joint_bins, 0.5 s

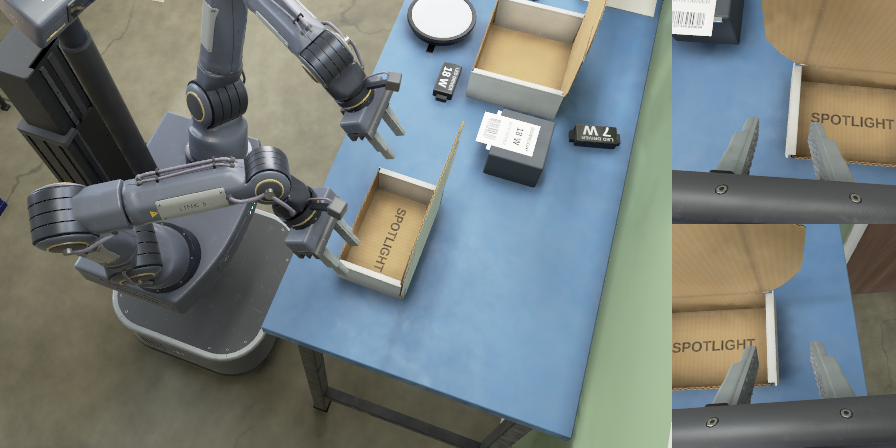R joints -36 9 -5 88 -36 65 35, 496 -125 157, 56 -2 -83, 0 -100 2, 47. L joints -27 10 5 88 -38 66 36, 498 123 156, 56 1 -83, -1 -100 -2, 45. Torso joints 290. Base. Camera 676 -559 1197, -19 41 -89, 93 36 -3

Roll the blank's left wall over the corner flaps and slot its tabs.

122 112 134 125 137 157 126 108 123 113 133 125 139 157 125 104 128 128 128 128
